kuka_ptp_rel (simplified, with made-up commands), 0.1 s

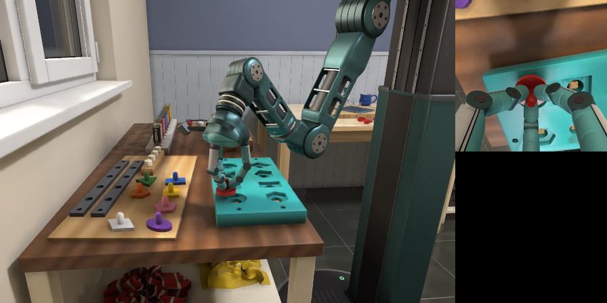R joints -23 20 118 17 -101 163, 451 190 876, 0 0 -100, -66 -75 -1, 9, tips 0 -12 152, 11 6 152, -11 7 152. Torso joints 607. Base. Camera 517 827 1154, -10 -95 -31, -99 11 1

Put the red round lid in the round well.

PTP_REL {A1 -0.56, A2 -0.90, A3 1.19, A4 -0.34, A5 -0.17, A6 0.43}
GRIP(0.0)
